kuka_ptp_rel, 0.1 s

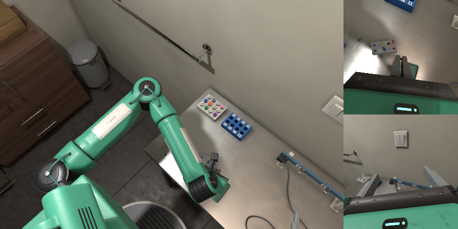R joints 15 41 33 136 -107 70 -6, 500 -383 1151, 91 42 -7, 42 -90 12, 110. L joints 92 5 -97 114 -121 100 122, 484 -69 898, 55 11 -83, 22 -98 1, 4. Torso joints 550. Camera 230 -184 1904, 28 37 -89, 70 -71 -8

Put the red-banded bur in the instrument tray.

R: PTP_REL {A1 1.64, A2 1.31, A3 -0.57, A4 -0.31, A5 0.18, A6 0.49, A7 1.44}
L: PTP_REL {A1 0.71, A2 -2.09, A3 1.36, A4 -1.03, A5 3.31, A6 0.55, A7 0.65}
L: GRIP(6.4)
SET_torso({t1 -10.3})
